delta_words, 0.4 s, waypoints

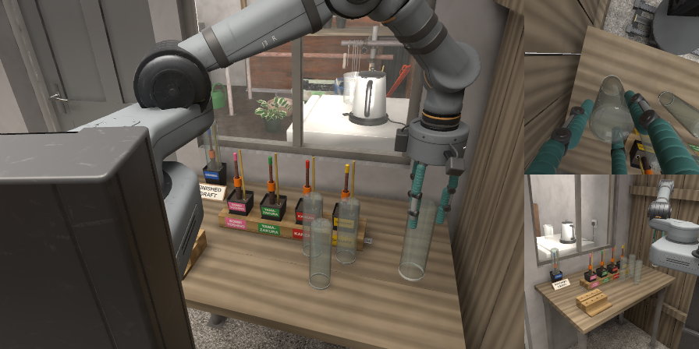R 307 462 632, 0 100 0, -75 0 -66, 53. Base. Camera 723, -3 48 87, 100 5 0

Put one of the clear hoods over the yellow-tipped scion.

R left 16 up 114 away 44 close 2 B500500500
